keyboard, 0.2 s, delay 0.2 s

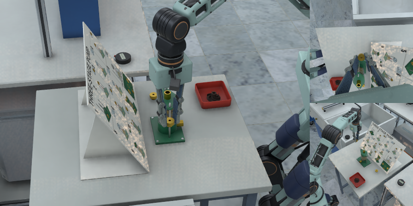R 36 885 1058, 0 100 0, -93 0 -36, 24. Base. Camera 1059, 0 62 78, 100 0 0

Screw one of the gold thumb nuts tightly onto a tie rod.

> d1 r2 w35 q20 x10
